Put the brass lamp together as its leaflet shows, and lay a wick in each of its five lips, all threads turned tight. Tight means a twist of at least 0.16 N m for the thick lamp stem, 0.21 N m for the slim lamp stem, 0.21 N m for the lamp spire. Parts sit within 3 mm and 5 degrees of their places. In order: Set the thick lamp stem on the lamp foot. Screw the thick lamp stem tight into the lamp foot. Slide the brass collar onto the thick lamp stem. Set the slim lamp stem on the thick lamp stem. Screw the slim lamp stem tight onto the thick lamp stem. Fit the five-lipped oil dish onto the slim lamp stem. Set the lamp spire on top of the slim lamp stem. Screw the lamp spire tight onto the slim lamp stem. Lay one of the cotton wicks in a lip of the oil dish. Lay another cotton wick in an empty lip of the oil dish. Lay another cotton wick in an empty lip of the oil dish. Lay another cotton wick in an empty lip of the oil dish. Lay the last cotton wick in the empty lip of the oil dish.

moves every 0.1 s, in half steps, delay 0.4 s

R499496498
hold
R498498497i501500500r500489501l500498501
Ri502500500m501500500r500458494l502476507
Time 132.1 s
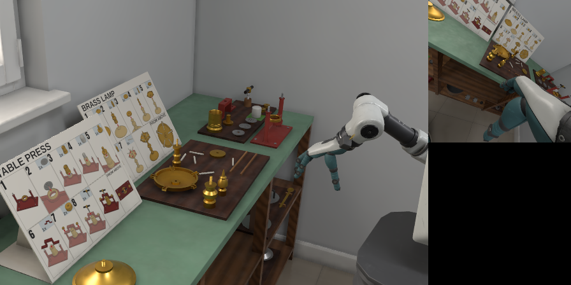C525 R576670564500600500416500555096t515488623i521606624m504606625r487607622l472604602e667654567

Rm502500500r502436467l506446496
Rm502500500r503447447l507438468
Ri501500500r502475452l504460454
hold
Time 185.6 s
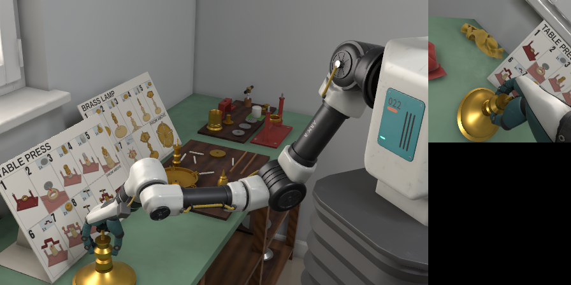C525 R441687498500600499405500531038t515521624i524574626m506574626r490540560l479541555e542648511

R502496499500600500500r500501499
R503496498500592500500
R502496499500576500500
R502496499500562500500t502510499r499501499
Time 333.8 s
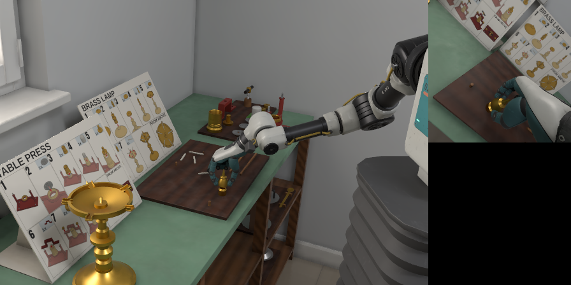C525 R513696603500600500403500523025t515527624i524567625m506567625r490540563l479539556e613625587

R499454498500498500500
R490434490500490500500t501518495i499491498m500490497r500501498l500501498
R480426481500482500500t501517495i499492498m500491497r499501498
R469432474500474500500t501519494i498491497m500490496l500501499
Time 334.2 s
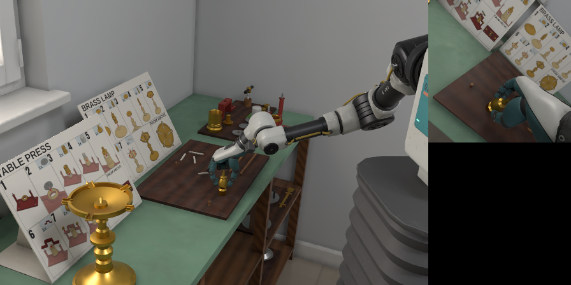C525 R513696603500600500403500523025t515527624i524567625m506567625r491540560l479539554e613625587

R459442468500466500500t502521493i498490497m499489495r499501499l500501499
R454446464500462500500t502522493i498489497m499488495
R455448465499462498500r500502499
R455448465499462498500
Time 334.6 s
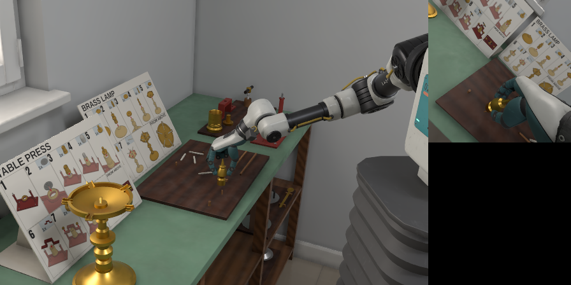C525 R511684601500600500401500516025t515527624i524567625m506566625r490541558l479540552e613614595

R455448465500462500500
R457450465500462500500
R457448465500462500500
R457448465500462500500
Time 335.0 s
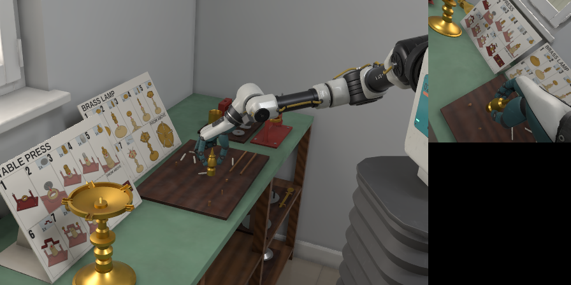C525 R502674594500600500401501490024t515527624i524566625m506566625r490541557l478541551e605612596

R457448465499462503500
R457446465499462503500
R457448465500462500500
R457448465502462499500
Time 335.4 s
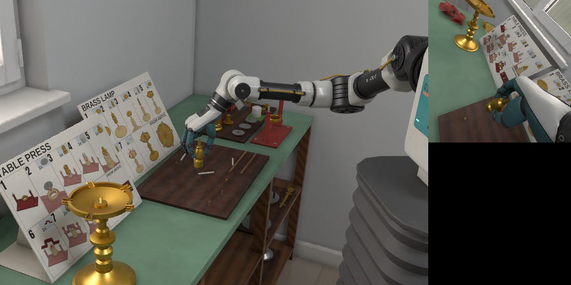C525 R492663587501600500407501462024t515527624i524566625m506566625r490543556l478541551e593617591

R458448466500462500500
R458446466500462500500
R460446465501464502500
R463450466501466502500
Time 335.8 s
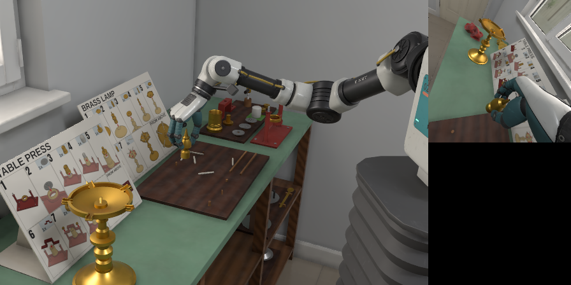C525 R482653580500600500422500438024t515527624i524566625m506566625r490543556l478541551e576620581

R468454472500470500500
R476462477500476500500
R482470480501482502500
R491482489500490500500
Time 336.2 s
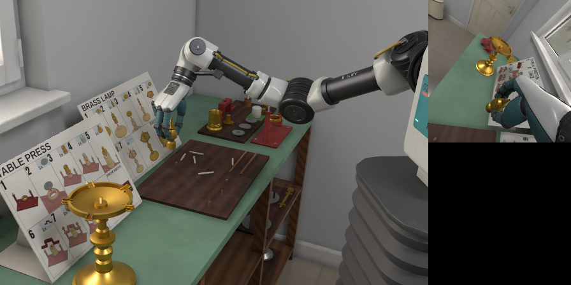C525 R473643573500600500443500418024t515527624i524566625m506566625r490543556l478541551e557614569

R500490496500496500500
hold
hold
hold
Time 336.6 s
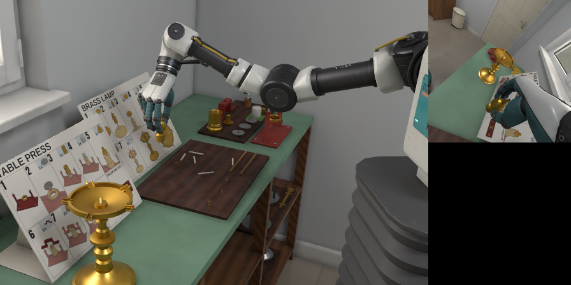C525 R466636568500600500459500409024t515527624i524566625m506566625r490543556l478541551e544603560

hold
R505494497t501522493m500489496
R507492496
hold
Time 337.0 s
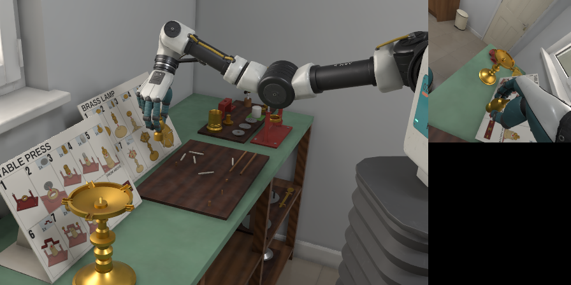C525 R466635568500600500461500408024t515527624i524566625m506566625r490543556l478541551e543601559

hold
hold
B501501504
B502503516
B505507533
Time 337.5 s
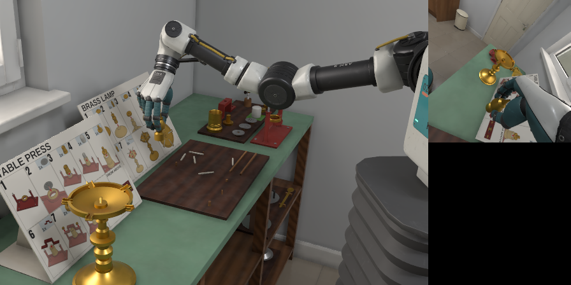C525 R466635568500600500461500408024t515527624i524566625m506566625r490543556l478541551e543602560

B507511549
B508513559
B509514564
B510514564
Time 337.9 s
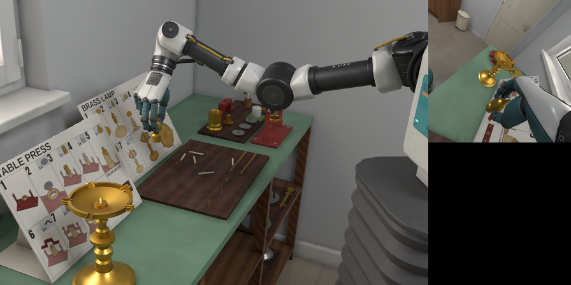C525 R464635565500600500463500407024t515527624i524566625m506566625r490543556l478541551e541602557

B508512558
R507494505 B506510549
B505507533
B503504517
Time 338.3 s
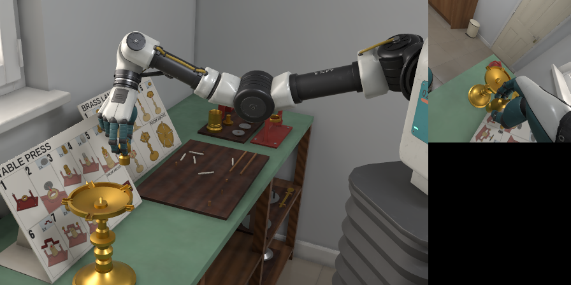C525 R447635525500600500481500402024t515527624i524566625m506566625r490543556l478541551e526602537

hold
hold
hold
hold
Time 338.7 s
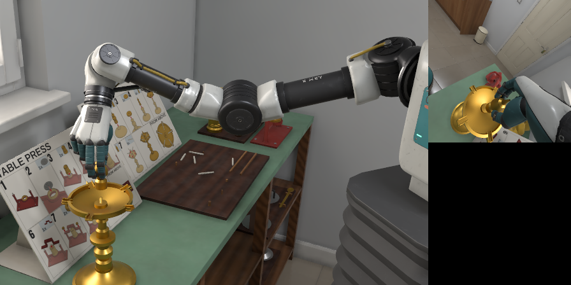C525 R440635498500600500494500400024t515527624i524566625m506566625r490543556l478541551e517602518

hold
R505502493
R505510493
R504512495
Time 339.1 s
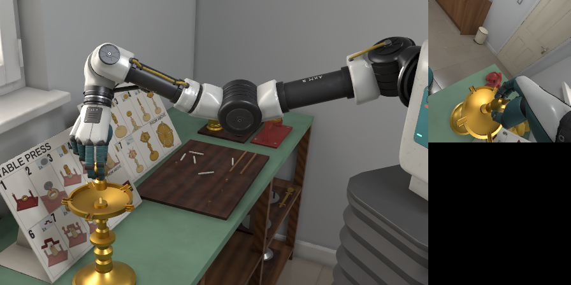C525 R441635499500600500494500400024t515527624i524566625m506566625r490543556l478541551e516602517

R503508498
R506504499
hold
hold
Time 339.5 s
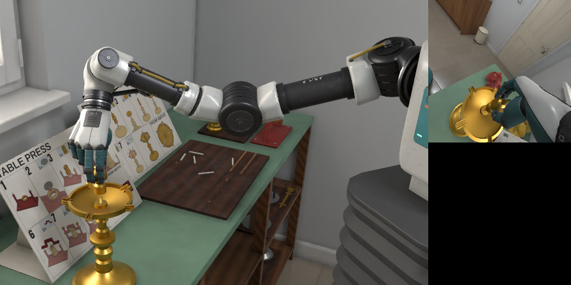C525 R440637497500600500494500400024t515527624i524566625m506566625r490543556l478541551e516602516

R503494498
hold
hold
hold
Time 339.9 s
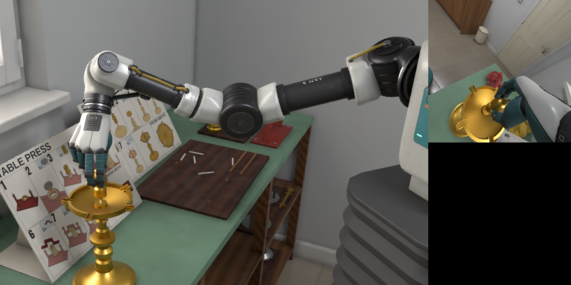C525 R441639497500600500494500400024t515527624i524566625m506566625r490543556l478541551e517603516

R505494502
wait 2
R504496500
R504500500
R504502500
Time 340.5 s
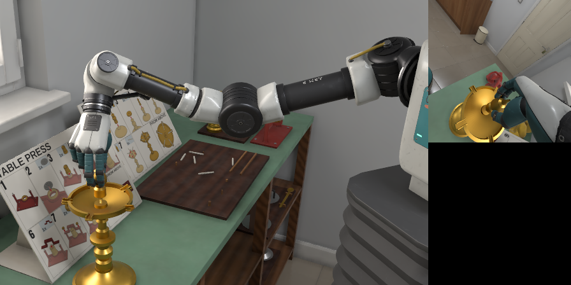C525 R440639497500600500494500400024t515527624i524566625m506566625r490543556l478541551e516603516

R506504499
R506506499
R504506500
R503506498
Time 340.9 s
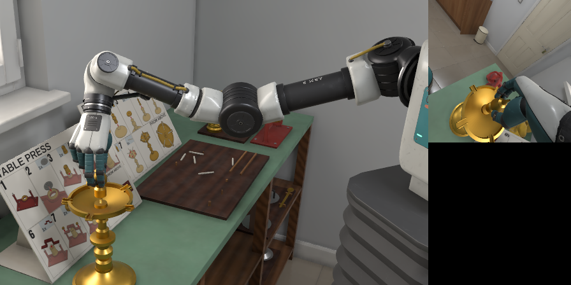C525 R440639498500600500494500400024t515527624i524566625m506566625r490543556l478541551e517603516

R503504498
R503504498
R504502500
R504494500
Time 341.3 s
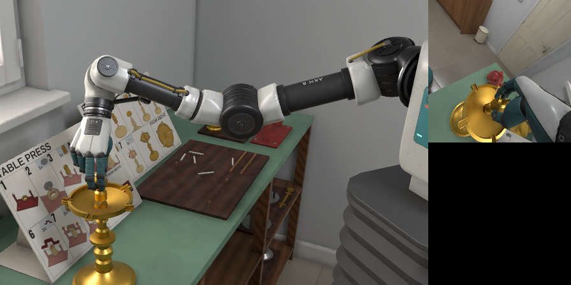C525 R441642498500600500494500400024t515527624i524566625m506566625r490543556l478541551e517604516

hold
hold
hold
hold
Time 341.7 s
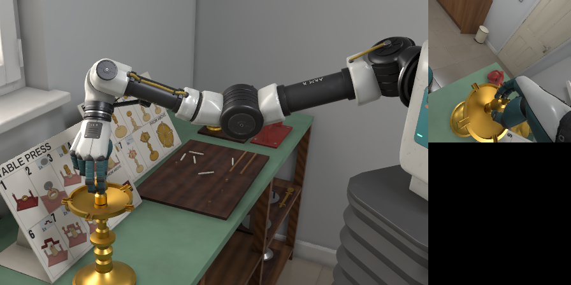C525 R441643498500600500494500400024t515527624i524566625m506566625r490543556l478541551e517604516

hold
R503494498501504502500
R503494498501510502500t502519494i499490497m500491497
R503494498500520500500t502517495i499492498m500492497
R503494498500534500500t501515496
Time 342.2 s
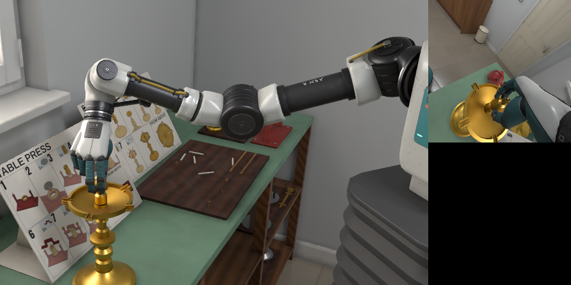C525 R441643498500600500495500400024t515527624i524566625m506566625r490543556l478541551e517604516

R503496498500552500500t501514496i499493498m500493497
R503496498500568500500t501513496m500493498
R503496498501582502500i499494498m500494498
R503496498501594502500t501513497
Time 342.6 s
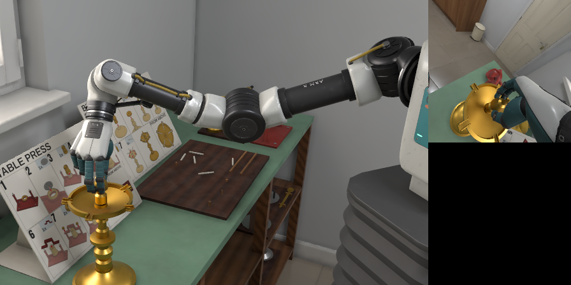C525 R441643498500600500487500401025t515527624i524566625m506566625r490543556l478541551e519607518

R505496497498602501500i498495499
R503496498498606501500t502512497
R503496498500608500500
R503496496500610500500
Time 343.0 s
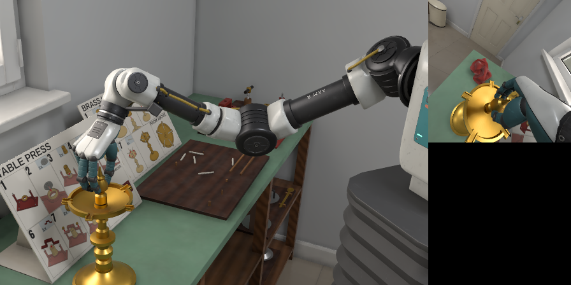C525 R441643498500600501442501418025t515526624i525566625m506566625r490543556l478541551e528620525

R503496496500608500500
R503496498502610499500
R503496498501608497500
R503496496501608497500
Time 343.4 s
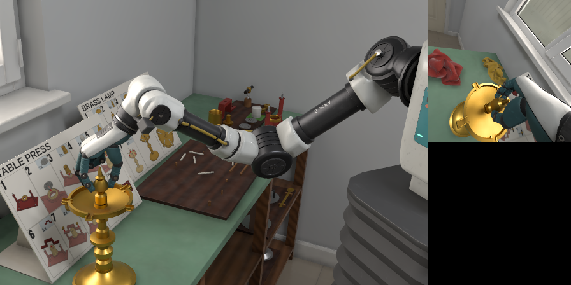C525 R441643497500600500402499483025t515526624i524567625m506567625r490543556l478541551e535630517

R503494496502584499500
R503494498502552499500
R503494498500536500500
R503494498499532498500
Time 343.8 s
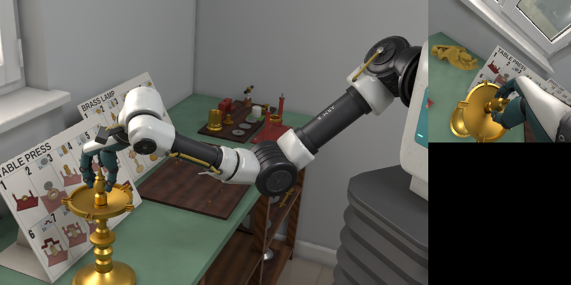C525 R441643497499600499419500558025t515526624i524567625m506567625r490543556l478541551e533629498

R503494498499532498500
R503494498502530499500
R503494498502530499500
R503494498500540500500
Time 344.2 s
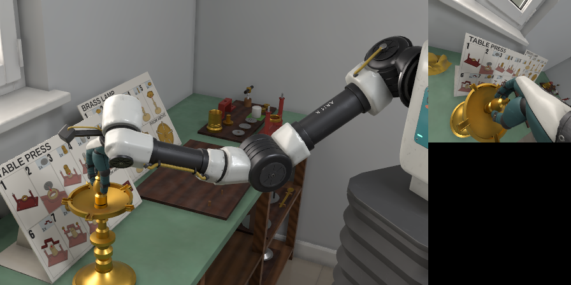C525 R441643497499600500451499587025t514526624i524567625m506567625r490543556l478541551e528621489

R503496498498552501500
R503494498500548500500
R503494498500524500500
hold
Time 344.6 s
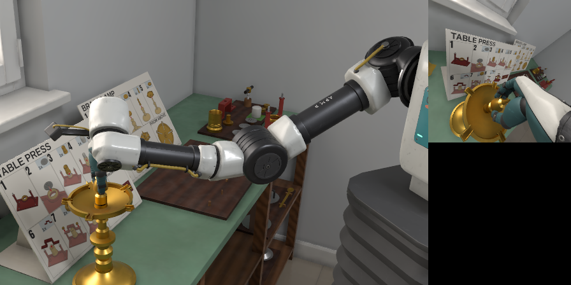C525 R441643497500600501476499597025t514526624i524567625m506567626r490543556l478541551e524614486

hold
R503496501t503509498m500495498
R503498501500494500500t501503499i500498499m500498499
R503496501500482500500t500499500i500501500m500501500
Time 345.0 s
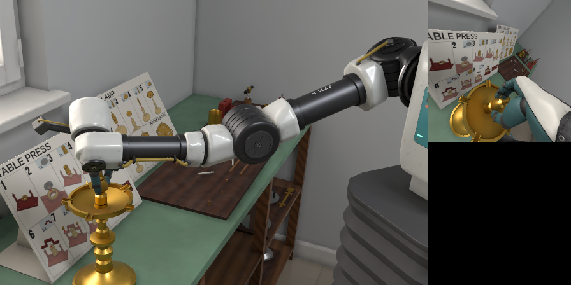C525 R441643497500600501505499600025t514527624i524567625m506567626r490543556l478541551e519603483

R503496501500470500500t500497500i500503500m500503500
R503498501500452500500i500503500m500503500
R503498498500432500500
R506496499500414500500
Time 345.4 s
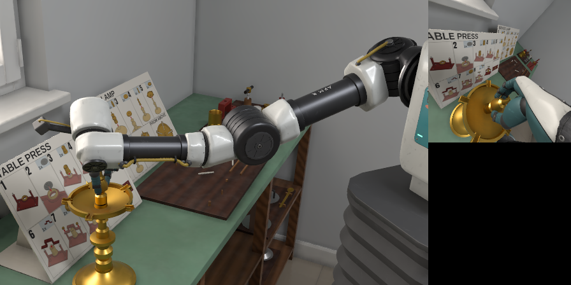C525 R441644497500600500502500600026t515526624i524567625m506567625r490543556l478541551e520603483

R506496499500402500500m500501500r500500503l500500502
R504496500500396500500r500499504l500499503
R503496501500390500500r500498507l501498506
R503496501500390500500
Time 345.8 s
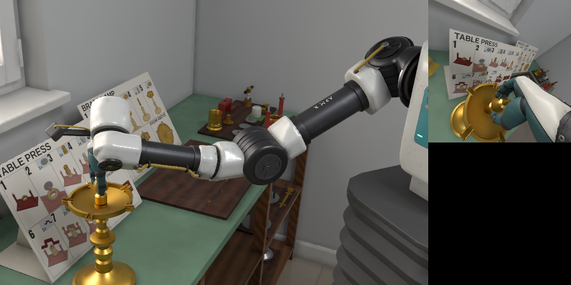C525 R440644497500600500461500592032t515523624i524570625m506570625r490543556l478541551e525616487

R503496498500390500500r500500504l500500503
R503496498498390501500r500500502l500500502
R503496498498390501500r500500502l500500502
R503494501497392499500
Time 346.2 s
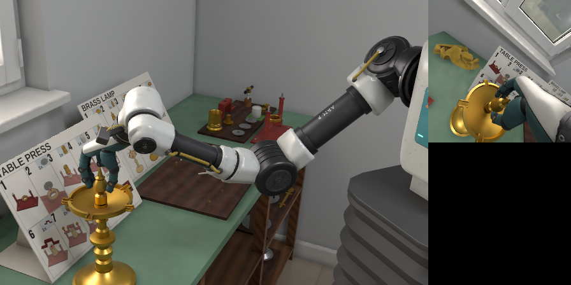C525 R441644498500600500407500538033t515523624i524570625m506571626r490541561l479540555e534630500

R502494499497396499500
R500494500497398499500r500500501l500500501
R500494500499402498500
R501494502500412500500
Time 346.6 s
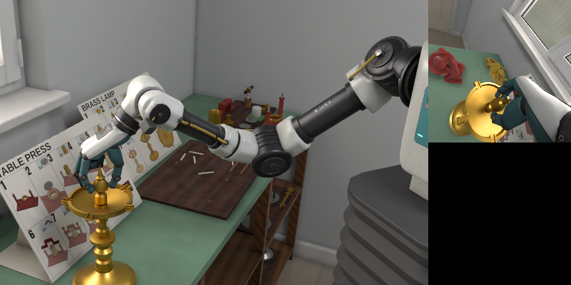C525 R441644497500600501409500458033t515523624i524570625m506571626r490541565l478539558e534629520

R502494499498424501500
R503494498498442501500
R505494497500468500500
hold
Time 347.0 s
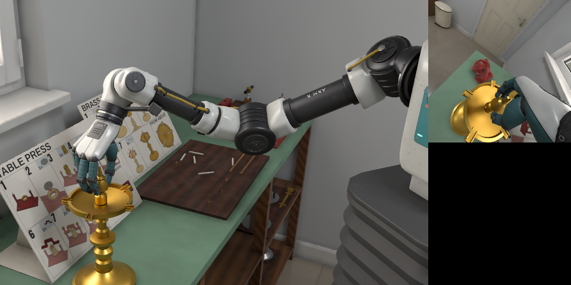C525 R441644498500600501461501408033t515523624i524570625m506571626r490541566l478539559e526617524

R507496501
hold
R504496500500500500500
hold
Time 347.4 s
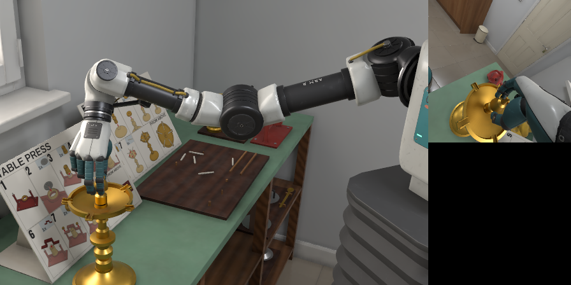C525 R440644498500600500495500400033t515523624i524571625m506571626r490541566l478539560e517604516

hold
R503496498500504500500t500504501i500496501m500495500
R503496498500510500500
R504496500501522502500t500504500i500495500m500495500
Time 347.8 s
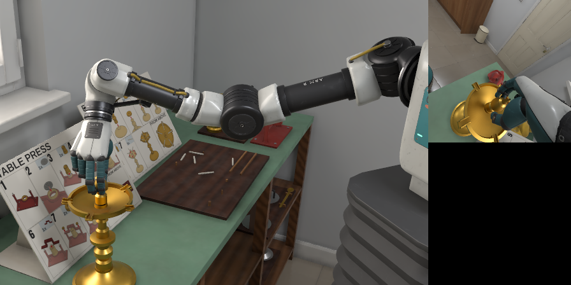C525 R441644498500600500495500400033t515523624i524571625m506571626r490541566l478539560e517604516

R504496500501534502500t501500500i500498500m500494500
R505496502500550500500t501505499i499496499m500498499
R504496500500568500500t502510498i499494499m500496498r500500498l501500498
R504498500500584500500t502516496i499491498m500494497r500500497
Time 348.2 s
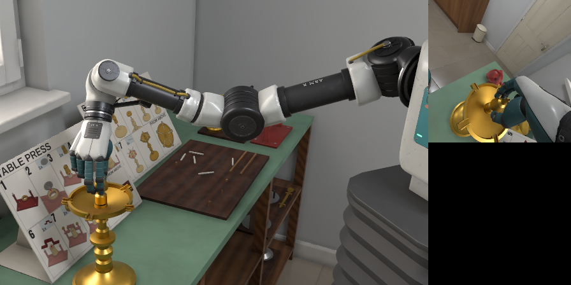C525 R440644498500600500489500401028t515525625i524568626m506567626r490541566l478539560e518605517

R504496500498594501500m500493497l501501497
R505496497500600500500r500500497
R505496497500606500500r500500497l501500498
R504496495500608500500t502513497l500500498
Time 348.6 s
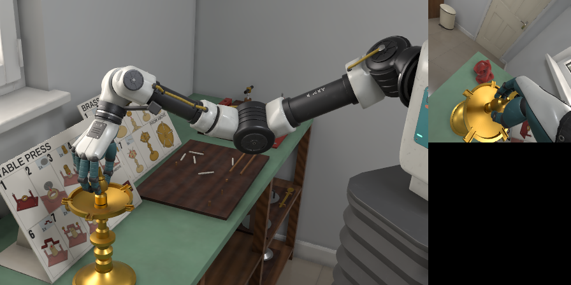C525 R441644498500600501449501414026t514526625i524567626m506567626r490541565l479539559e525616524

R503496496500610500500t503513497r500500497l500500498
R503496496502608499500
R503496496502610499500r500501497l500501498
R503496496502610499500
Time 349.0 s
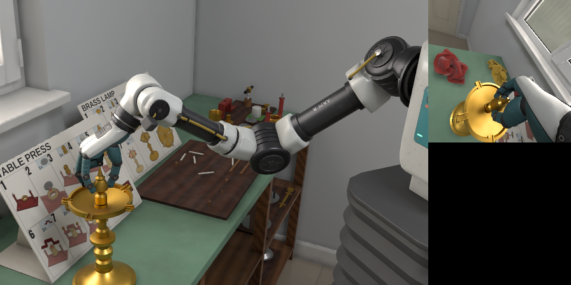C525 R441644498500600500404500472025t514527624i525567626m506567625r490541562l479540556e534628522

R503496496502610499500
R503496496502604499500r500501498l500501498
R503496496502596499500
R503496496500586500500
